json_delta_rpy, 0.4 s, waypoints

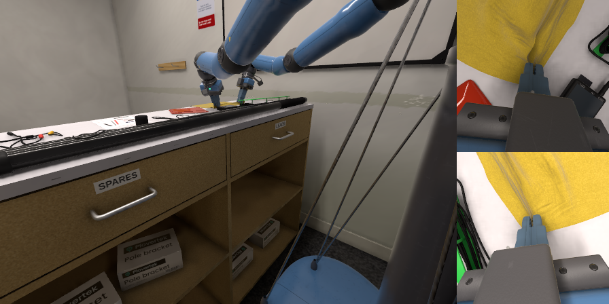R 716 -358 918, 12 34 -93, 95 -30 2, 3. L 706 -168 919, 19 -50 -85, -94 -35 -1, 2. Camera -40 567 1041, 64 -69 -34, -74 -67 -2

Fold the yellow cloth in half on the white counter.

{"right": {"position": {"x": -12.7, "y": 3.8, "z": 48.2}, "rotation": {"roll": -11.8, "pitch": -8.3, "yaw": 4.4}, "grip": 0.05}, "left": {"position": {"x": -7.3, "y": -5.1, "z": 49.6}, "rotation": {"roll": 12.1, "pitch": -3.4, "yaw": -6.4}, "grip": 0.00}}
